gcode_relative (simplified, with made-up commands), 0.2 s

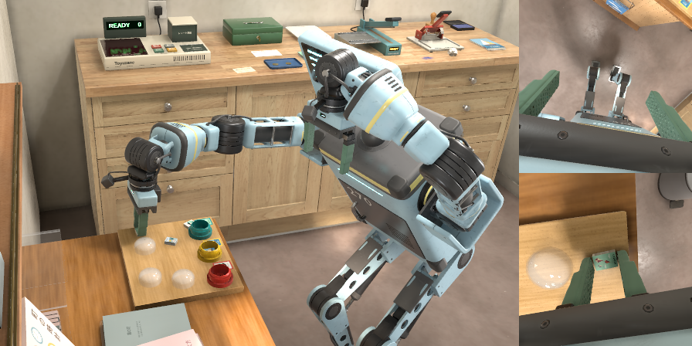R 728 -233 37, 10 -2 -100, -21 -98 0, 31. L 421 97 308, 0 0 -100, 0 -100 0, 110. Camera 1266 950 934, -53 -69 -49, -81 59 5

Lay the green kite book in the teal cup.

T1 G91 G1 X0.0 Y-0.4 Z0.0 A0.0 B0.0 C0.0 S28.2
